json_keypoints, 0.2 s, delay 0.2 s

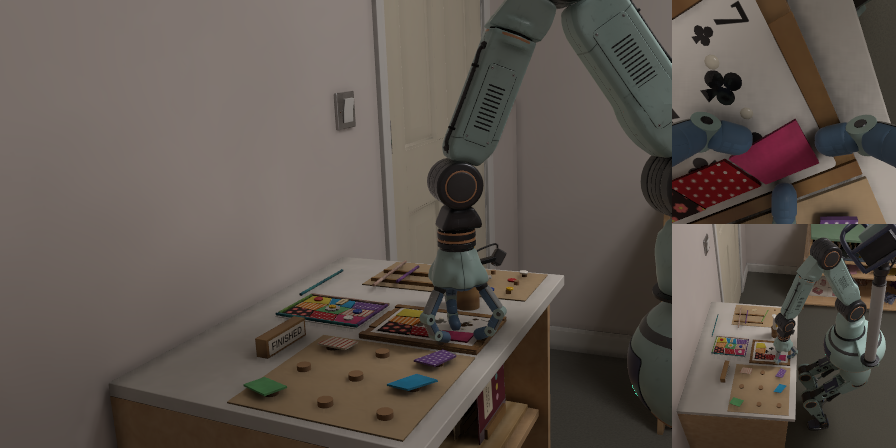R 300 123 809, 0 0 -100, -42 91 0, 46, tips 0 -32 133, 26 16 132, -26 15 133. Base. Camera 51 1199 1253, 38 -90 -22, -93 -37 -7
{"arm": {"points": [300.4, 122.6, 929.4, 314.1, 93.3, 809.2, 286.4, 153.0, 809.6], "thumb": [0.0, -31.5, 132.7], "index": [26.5, 15.5, 132.1], "middle": [-26.4, 15.5, 132.6]}, "base": [0.0, 0.0, 0.000]}

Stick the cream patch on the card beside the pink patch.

{"arm": {"points": [333.8, 137.4, 976.5, 347.1, 107.7, 856.4, 320.8, 168.3, 856.6], "thumb": [0.0, -31.4, 132.7], "index": [26.1, 15.6, 132.0], "middle": [-26.7, 15.5, 132.6]}, "base": [0.0, 0.2, 0.000]}
